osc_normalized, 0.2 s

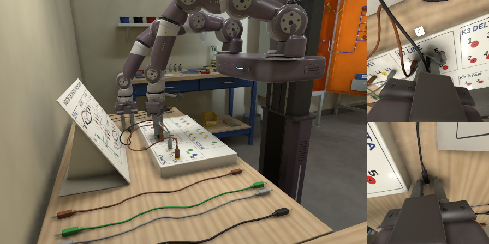R 546 -250 832, 0 -1 -100, 100 1 0, 30. L 453 -1 886, -1 1 -100, -50 -87 0, 12. Base. Camera 635 876 1210, -29 -90 -31, -95 32 -3

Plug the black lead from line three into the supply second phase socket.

[-0.002, -0.003, -0.002, 0.000, 0.000, 0.000, 1.00, 0.000, 0.001, 0.031, 0.000, 0.000, 0.000, 1.00, 0.000, 0.000, 0.000]
